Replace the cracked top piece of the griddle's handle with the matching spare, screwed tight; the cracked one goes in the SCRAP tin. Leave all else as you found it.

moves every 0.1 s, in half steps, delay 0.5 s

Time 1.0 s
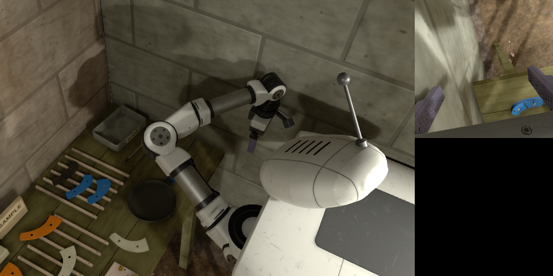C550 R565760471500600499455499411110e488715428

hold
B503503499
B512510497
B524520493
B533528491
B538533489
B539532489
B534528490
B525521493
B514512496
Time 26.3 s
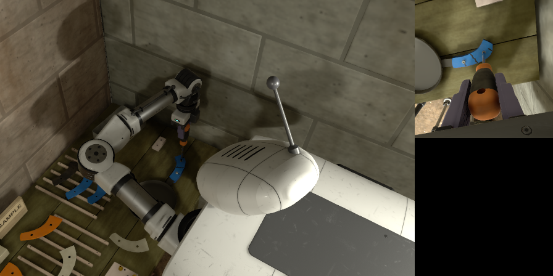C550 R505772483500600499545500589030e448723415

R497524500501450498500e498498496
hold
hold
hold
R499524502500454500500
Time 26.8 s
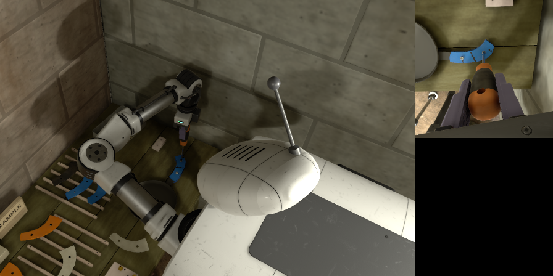C550 R506772483500600500520500598030e449721414

R499524502500406500500
R499524502501386498500e497506500
R497522500501386498500e497502497
R497514500501390498500e498504499
R497506500501392498500e499508502
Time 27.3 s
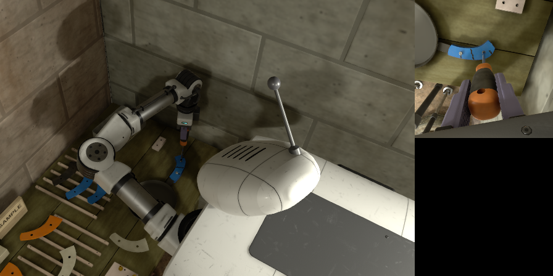C550 R506772483500600500502500600030e449719414

R497504500500392500500
R497504500500392500500e499504502
R498504499502392501500
R498504499502392501500
R498504499500394500500e499506502
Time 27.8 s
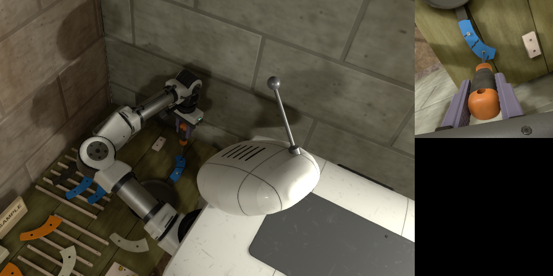C550 R505772483500600500417500555030e449717413

R498504499500394500500
R498504499500394500500e499506502
R498504499500392500500e499504502
R500504497500392500500
R501502498500402500500e501494498
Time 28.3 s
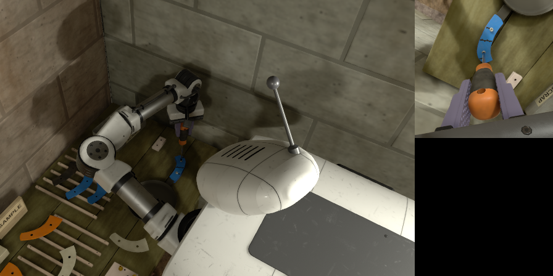C550 R505772483500600500408500461030e449717413

R501498498e498514506
R500492500500502500500e496522507
R498492499497556500500e496522507
R500494500497594500500e498514506
R502498501499610502500e499514507
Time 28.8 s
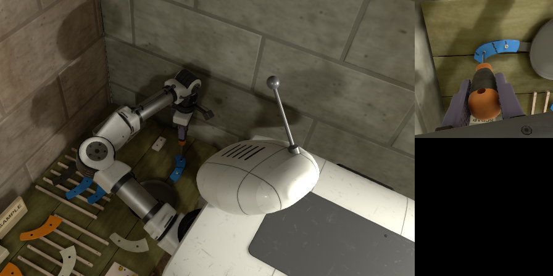C550 R505771483500600500481500402030e449717413

R502500501500614500500e498520506
R500502500498614499500
R499500502497614500500e498524509
R502500501499616502500
R500500500499616502500e500504503
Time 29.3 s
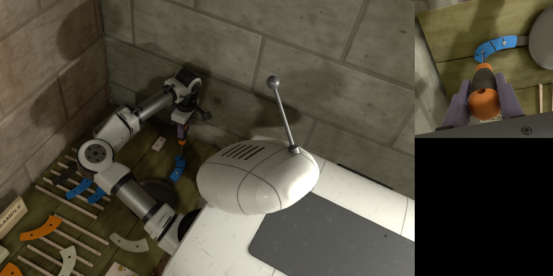C550 R505770483500600500449500414030e448721414

R500500500500614500500e500494497
R500500500500614500500e500502500
R500500500499614502500e500502500
R500500500497614500500e501492498
R502498501497616500500e500498500
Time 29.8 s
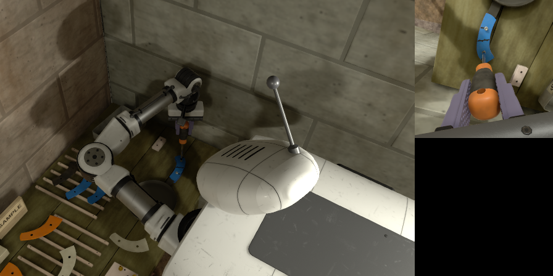C550 R505770483500600500400500503030e448728416

R502500501500616500500
R500502500500614500500e500500500
R501500498497614500500e500492497
R501498498499614502500e500506503
R500500500500616500500e500494497
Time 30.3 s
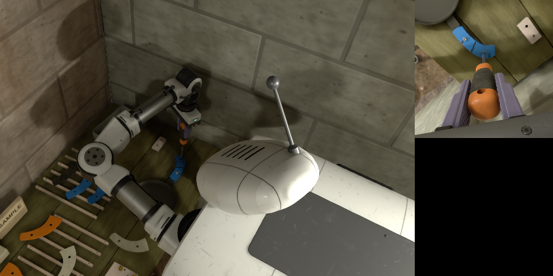C550 R505770483500600500453500588030e448727416

R498502499497616500500e499488494
R500498497497614500500
R501500498498614499500e500500500
R500500500500608500500e499488494
R498498499500568500500
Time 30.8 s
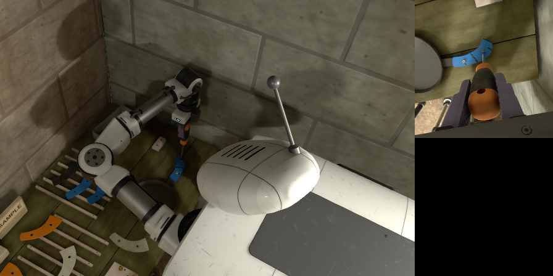C550 R506770483500600500555500584030e448729417

R500500500500524500500
R499502502500504500500
hold
hold
R502506501
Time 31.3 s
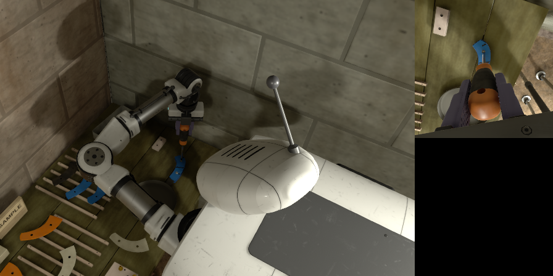C550 R506770483500600500600500499030e448727416

R502512501500492500500
R502510501500452500500e501490498
R500504500501408498500e502478494
R500504500501388498500e502474491
R500504500501384498500
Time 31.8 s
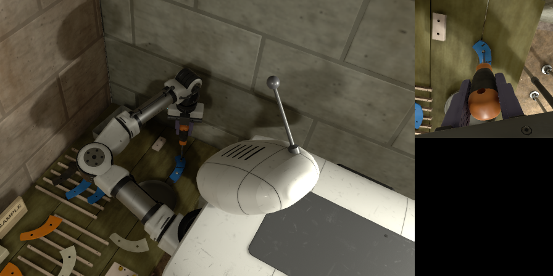C550 R505770483500600500600500494030e447727416

R502504501501382498500e506470492
R502504501501380498500
R500504500501382498500e506472492
R499504502501382498500e501494498
R500504500501382498500
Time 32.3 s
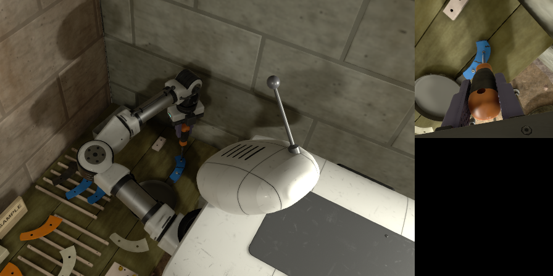C550 R505771483500600500583500556030e448724415

R500504500503382500500e500502500
R500504500502382501500
R499504502501382498500e500500500
R497504500501380498500e496512502
R498504499501380498500
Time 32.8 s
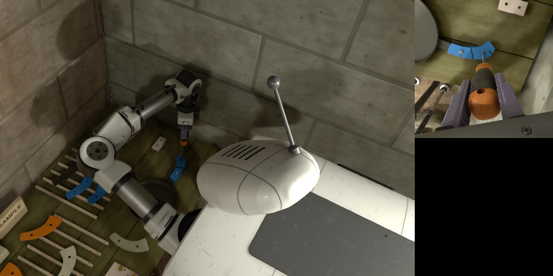C550 R505771483500600500489500599030e449718413

R498504499500382500500e499504502
R500504500500382500500
R498504499500382500500e500500500
R500504497502382501500e497508500
R500504497503382500500
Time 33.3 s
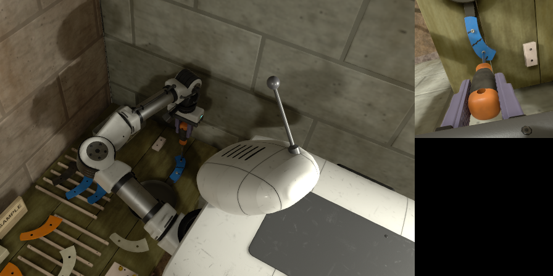C550 R505771483500600500407500536030e449718413

R498504499501382498500e499506502
R498504499500382500500
R498502499500390500500
R498496499
R498492499500498500500
